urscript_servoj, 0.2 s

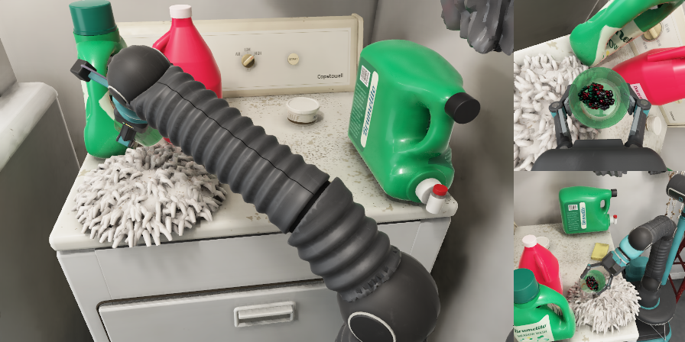R joints 41 -5 73 -27 67 -16, 376 -403 129, 22 -75 -62, -49 -64 59, 72. Torso joints 135. Camera 238 233 446, -10 -81 -57, -99 13 0
servoj([0.7131, -0.0799, 1.2790, -0.4763, 1.1757, -0.2809])
rq_move(63)
set_torso([0.135])

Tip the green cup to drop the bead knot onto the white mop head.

servoj([0.7033, -0.0778, 1.2820, -0.4865, 1.1715, -0.2758])
rq_move(89)
